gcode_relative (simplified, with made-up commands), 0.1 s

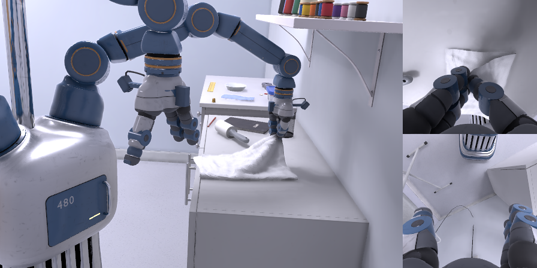R 490 -80 1120, 0 0 -100, 0 100 0, 115, tips 0 -72 116, 15 70 117, -15 70 117. L 431 615 968, 0 1 -100, 72 -70 -1, 0, tips 0 5 117, 16 -9 120, -16 -9 120. Camera 891 -589 1336, -51 81 -29, 84 55 5

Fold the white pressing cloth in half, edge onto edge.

T2 G91 G1 X-1.4 Y4.1 Z-5.0
